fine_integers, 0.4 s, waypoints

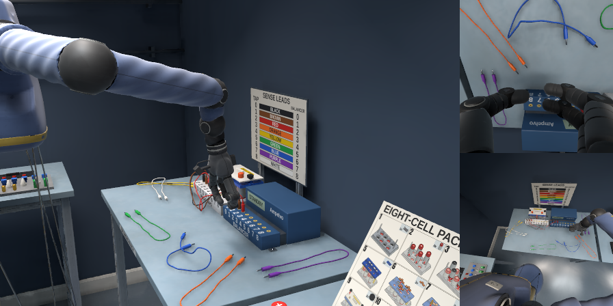R 648 -566 158, 16 0 -99, 2 100 0, 23, tips 0 -23 158, 15 22 160, -15 22 160. Base. Camera 89 -1854 690, 39 89 -25, 91 -41 -2
64821,-56622,15828,256,29772,12,2252,0,-2324,15839,1517,2191,16017,-1517,2164,16001,0,0,0

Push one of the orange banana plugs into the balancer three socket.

63151,-60050,9439,-8571,29524,-1261,2301,0,-2391,15868,1517,2225,16031,-1517,2232,16030,4,55,4
